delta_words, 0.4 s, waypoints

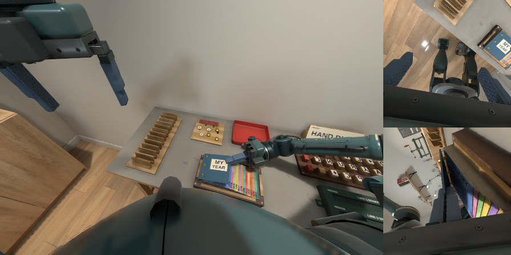R 140 440 240, -96 24 -16, 25 96 -7, 2. L -184 129 189, 0 100 0, 99 0 14, 110. Base. Head -8 47. Camera 529, 0 73 69, 100 0 0

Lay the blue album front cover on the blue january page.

R right 0 tipaway 0 open 13 L right 0 B500500500
